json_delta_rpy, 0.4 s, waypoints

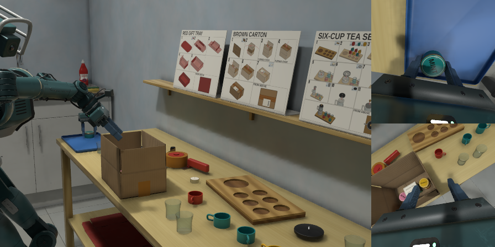R 508 -257 252, 67 0 -74, -1 -100 -1, 70. L 318 701 27, 0 -7 -100, -94 -35 3, 56. Base. Camera 542 -1768 616, 13 97 -21, 99 -13 1

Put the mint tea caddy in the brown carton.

{"left": {"position": {"x": 0.0, "y": 0.0, "z": 15.0}, "rotation": {"roll": 0.0, "pitch": -0.1, "yaw": 0.0}, "grip": 0.48}, "base": {"forward": 0.0, "left": -0.2, "turn_left": 0.0}}
